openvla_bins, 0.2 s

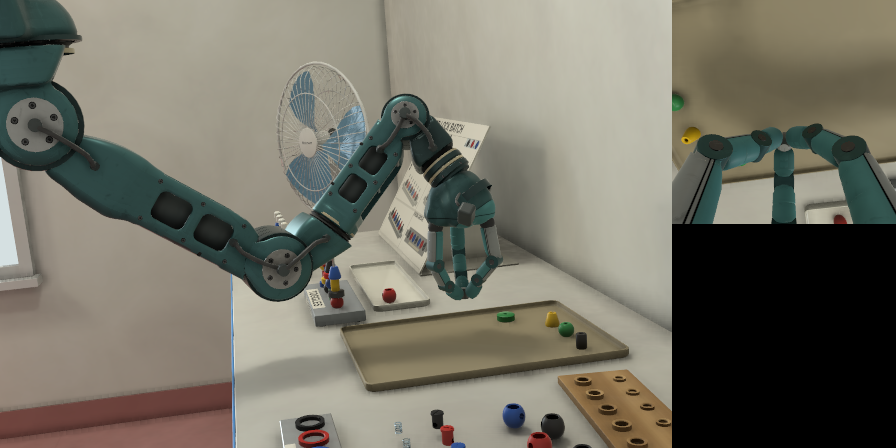R 176 88 1120, 9 98 18, -84 -2 54, 6, tips 0 -11 151, 10 6 152, -11 6 152. Base. Camera 1163, -9 -98 -18

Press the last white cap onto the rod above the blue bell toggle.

127 114 125 128 128 128 27 128 128 128 128 128 128 128 128 128 128 128 128
